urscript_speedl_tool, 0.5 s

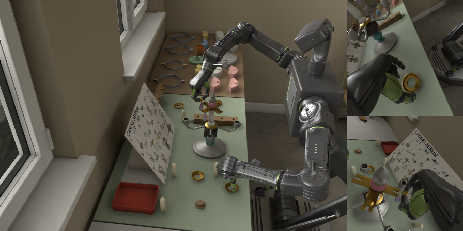R 112 867 1365, 9 98 -15, -85 0 -53, 3, tips 18 33 106, 18 58 108, 7 45 63, -10 42 56, -22 42 51. L 228 1068 1048, 15 99 1, 3 0 -100, 47, tips 15 -4 124, 15 -89 125, 6 -44 74, -10 -40 66, -21 -39 60. Base. Camera 1106, -1 57 82, 100 2 0

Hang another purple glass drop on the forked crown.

speedl(in_tool([0.023, -0.003, 0.003, 0.00, 0.00, 0.00]), a=5) # right
rq_move(255) # right
set_thumb([0.000, 0.000, 0.000]) # right
set_index([0.000, 0.000, 0.000]) # right
set_middle([0.000, 0.000, 0.000]) # right
set_ring([0.000, 0.000, 0.000]) # right
set_little([0.000, 0.000, 0.000]) # right
speedl(in_tool([0.000, 0.000, 0.000, 0.00, 0.00, 0.00]), a=5) # left
rq_move(131) # left
set_thumb([0.000, 0.000, 0.000]) # left
set_index([0.000, 0.000, 0.000]) # left
set_middle([0.000, 0.000, 0.000]) # left
set_ring([0.000, 0.000, 0.000]) # left
set_little([0.000, 0.000, 0.000]) # left
set_base([0.000, 0.000, 0.000])
